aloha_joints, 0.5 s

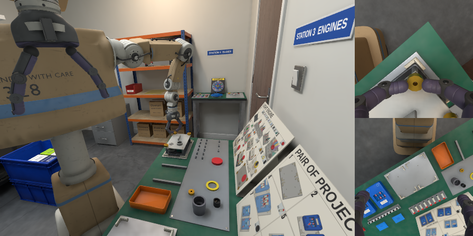R joints 133 -10 -91 86 -83 43 98, 284 10 1228, 0 0 -100, 0 100 0, 126, tips 0 -74 146, 0 74 147. L joints -17 97 -99 109 26 -10 -11, -66 553 846, 0 0 -100, 9 100 0, 17, tips 0 19 131, 0 -15 131. Torso joints 609. Base. Camera 674 -28 1287, -72 60 -34, 66 75 -7
[-0.293, 1.699, -1.727, 1.895, 0.460, -0.174, -0.192, 0.13, 0.000, 0.019, 0.131, 0.000, -0.015, 0.131, 2.324, -0.179, -1.587, 1.499, -1.456, 0.746, 1.716, 1.00, 0.000, -0.074, 0.146, 0.000, 0.074, 0.147, 0.609, 0.000, 0.000, 0.000]

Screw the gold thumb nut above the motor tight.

[-0.323, 1.700, -1.700, 1.897, 0.460, -0.178, -0.760, 0.02, 0.000, 0.004, 0.121, 0.000, 0.007, 0.116, 2.324, -0.177, -1.588, 1.498, -1.455, 0.745, 1.714, 1.00, 0.000, -0.074, 0.146, 0.000, 0.074, 0.147, 0.609, 0.000, 0.000, 0.000]
